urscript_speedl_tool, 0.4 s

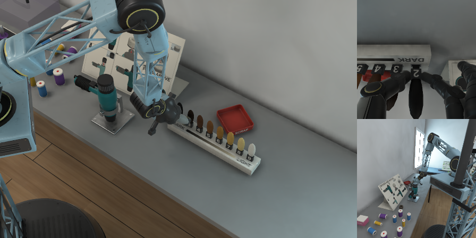R 15 1388 1208, 39 78 48, -77 -1 64, 18, tips 0 -23 175, 30 95 176, 0 19 178, -30 96 176. Base. Camera 1456, 1 76 65, 100 -1 0

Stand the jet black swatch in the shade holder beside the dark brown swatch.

speedl(in_tool([0.003, 0.000, 0.003, -0.02, 0.00, 0.01]), a=5)
rq_move(250)
set_thumb([0.000, 0.000, 0.000])
set_index([0.000, 0.000, 0.000])
set_middle([0.000, 0.000, 0.000])
set_ring([0.000, 0.000, 0.000])
set_base([0.000, 0.000, 0.002])
